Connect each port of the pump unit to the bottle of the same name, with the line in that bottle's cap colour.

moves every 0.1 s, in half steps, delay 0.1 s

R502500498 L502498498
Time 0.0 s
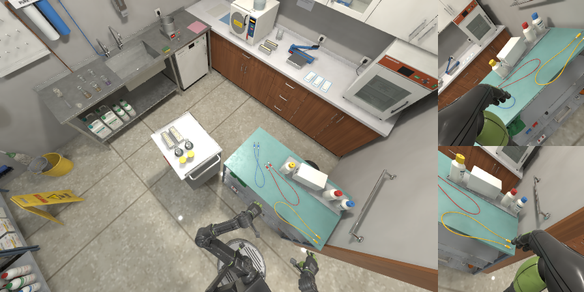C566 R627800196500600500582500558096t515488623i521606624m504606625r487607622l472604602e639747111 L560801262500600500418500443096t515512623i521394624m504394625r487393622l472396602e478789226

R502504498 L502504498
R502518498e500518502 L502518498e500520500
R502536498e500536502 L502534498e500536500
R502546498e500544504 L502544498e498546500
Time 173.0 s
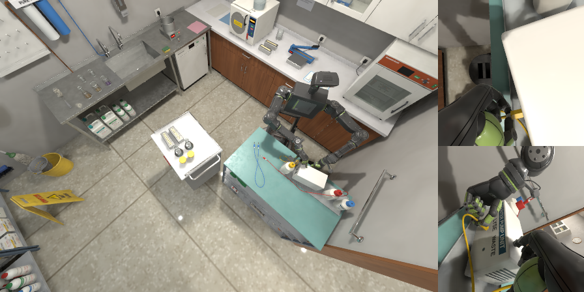C566 R682849364494588453568469433071t515488623i516604624m507543574r490540566l479539560e608794445 L712867359427568506433427513000t516459603i519446609m507455562r490457555l478458550e787799406

Ri506482504
Ri506483504 L510498503
hold
Ri506484504
Ri505485504
Ri505486503
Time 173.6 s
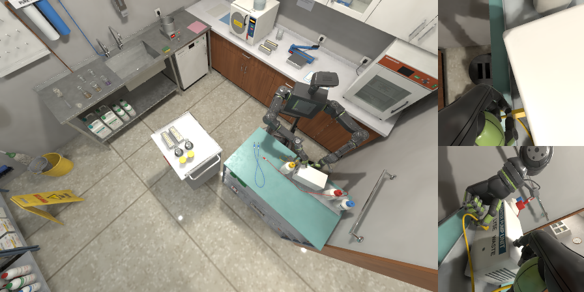C566 R682849364494588453568469433071t515488623i516604624m507543574r490540566l479539560e608794445 L712867360427568506433427514000t518459603i519448609m507455562r490457555l478458550e788799406

Ri505487503
hold
Ri506488503
Ri506489503
Ri506489503
Ri506489503
Ri506489503
Ri506490503
Ri506490503
Ri506490503
Ri506490503
hold
Ri506491503
hold
Ri506491503
Ri506491503
hold
Ri506491503
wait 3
R500520506 Lt502490496i503513490
R500512506 Lt501494498i502508492m500500502r500501502l501501502
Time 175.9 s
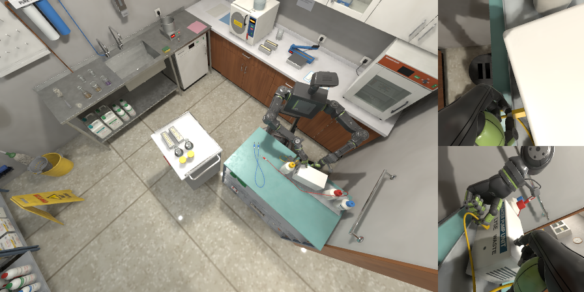C566 R682849364493588453568470433072t515488623i515608623m507543574r490540566l479539560e608794445 L712867360427568506433427514000t518459603i519448609m507455562r490457555l478458550e788799406

R500498506 Lt500504503i500497497m500501506r500502506l500501503
R499484508 Lt500512503i499488499m500500507l501502507
R503472510i503494502 Lt500513503i499487499m499501509r500501507l500502504
R507460513i503499500 Lt500511501i499490500l500501502
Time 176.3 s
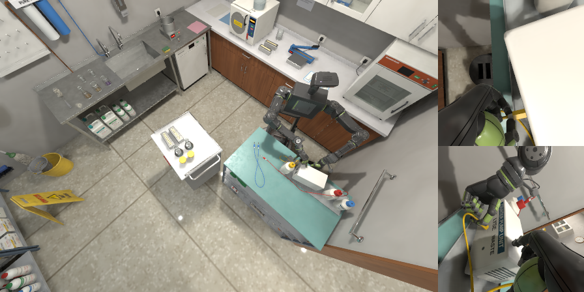C566 R682847364492589455568472433069t515488623i519602625m507543574r490540566l479539560e608791445 L713867360427569506433427514000t517464606i519443607m507456568r490459560l478459554e788799407

R514448521i498506498 Lt500504500i499496500m500500504r500501503l500500502
R523444532i495509497 Lt500500499r500500502
R533446541i495509497 L500494504t500498500i500501500
R537456543 L508490503l501500501
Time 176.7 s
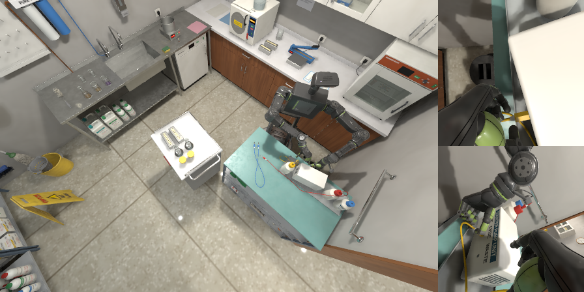C566 R685837369491590456569474432069t515488623i518600626m507543574r490540566l479539560e609783446 L713867360427568506433427514013t518473606i517434608m506456574r490460565l478460558e789798407

R531468535 L518482503
R518480524 L524476506
R507490513 L525466512l500501501
L527454518
